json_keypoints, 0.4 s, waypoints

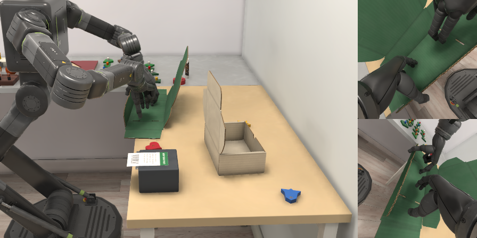R 375 -106 849, 13 3 -99, 20 98 5, 68, tips 15 5 125, 24 88 125, 6 87 125, -10 40 66, -21 39 59. L 360 63 835, -30 8 -95, -92 23 31, 96, tips 17 8 122, 24 -106 124, 6 -103 126, -10 -40 67, -21 -39 60. Base. Camera 428 -1575 1455, 5 91 -40, 100 -5 1
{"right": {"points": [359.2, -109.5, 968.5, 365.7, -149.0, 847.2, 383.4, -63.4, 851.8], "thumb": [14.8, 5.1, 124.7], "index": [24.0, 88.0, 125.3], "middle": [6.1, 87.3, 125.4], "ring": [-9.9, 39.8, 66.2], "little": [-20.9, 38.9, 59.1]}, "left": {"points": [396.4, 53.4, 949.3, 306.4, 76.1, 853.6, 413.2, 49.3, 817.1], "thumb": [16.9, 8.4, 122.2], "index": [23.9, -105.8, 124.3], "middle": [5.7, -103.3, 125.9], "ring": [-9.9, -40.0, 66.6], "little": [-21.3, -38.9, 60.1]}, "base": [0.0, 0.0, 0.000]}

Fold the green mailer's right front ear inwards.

{"right": {"points": [314.2, -174.4, 963.2, 307.5, -189.8, 838.6, 341.5, -124.3, 851.2], "thumb": [15.1, 11.4, 124.7], "index": [23.9, 80.5, 125.3], "middle": [6.1, 80.4, 125.4], "ring": [-10.0, 40.7, 65.4], "little": [-20.6, 38.9, 59.1]}, "left": {"points": [397.0, 54.5, 939.9, 304.3, 77.5, 847.0, 409.9, 50.6, 807.3], "thumb": [16.8, 7.9, 122.3], "index": [23.8, -105.5, 124.4], "middle": [7.7, -117.0, 123.9], "little": [-21.4, -38.9, 59.7]}, "base": [-0.1, -0.3, 0.000]}
